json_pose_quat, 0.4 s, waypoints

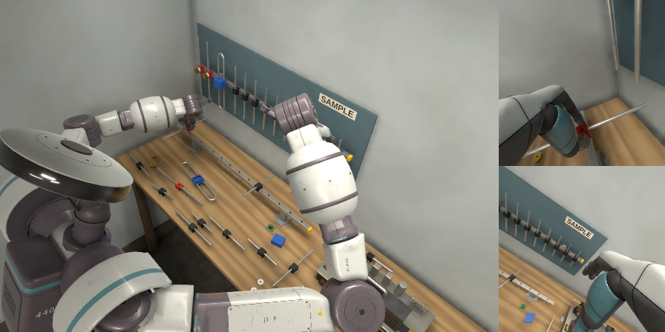R 687 -157 508, 0 0 -100, 100 0 0, 119, tips 21 -14 152, 30 130 154, 6 130 155. L 793 631 129, 20 6 -98, 6 -100 -5, 7, tips 21 -38 153, 24 -76 154, 9 -55 79. Base. Camera 10 -599 1211, 51 52 -68, 74 -68 4
{"right": {"position": [0.687, -0.157, 0.508], "rotation": [0.001, 0.707, 0.708, -0.002], "gripper": 0.119, "thumb": [0.021, -0.014, 0.152], "index": [0.030, 0.130, 0.154], "middle": [0.006, 0.130, 0.155]}, "left": {"position": [0.793, 0.631, 0.129], "rotation": [0.029, -0.994, -0.029, -0.103], "gripper": 0.007, "thumb": [0.021, -0.038, 0.153], "index": [0.024, -0.076, 0.154], "middle": [0.009, -0.055, 0.079]}, "base": [0.000, 0.000, 0.000]}

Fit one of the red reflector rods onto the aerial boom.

{"left": {"position": [0.793, 0.631, 0.118], "gripper": 0.000, "thumb": [0.026, -0.060, 0.146], "index": [0.027, -0.056, 0.147], "middle": [0.009, -0.056, 0.079]}}
